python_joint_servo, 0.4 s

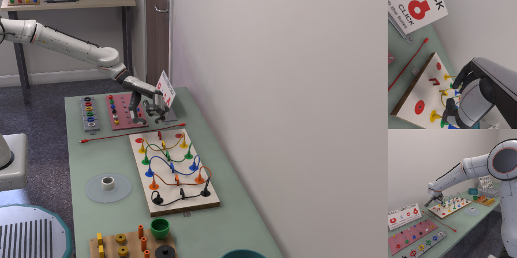R joints -3 8 109 -75 45 29, 665 -124 99, -1 -58 -81, 99 -10 7, 15, tips 24 40 154, 24 92 157, 9 62 105, -14 57 93, -30 55 85. Torso joints 333. Base. Camera 387 -1562 1002, 25 81 -53, 96 -27 4
arm.servo_j([-0.047, 0.141, 1.903, -1.304, 0.783, 0.508])
arm.gripper.move(0.015)
arm.move_thumb(0.024, 0.040, 0.154)
arm.move_index(0.024, 0.092, 0.157)
arm.move_middle(0.009, 0.062, 0.105)
arm.move_ring(-0.014, 0.057, 0.093)
arm.move_little(-0.030, 0.055, 0.085)
torso.move(0.333)
base.move(0.000, 0.000, 0.000)

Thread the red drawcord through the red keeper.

arm.servo_j([-0.030, 0.268, 1.661, -0.887, 0.783, 0.473])
arm.move_index(0.024, 0.092, 0.156)
arm.move_ring(-0.014, 0.058, 0.093)
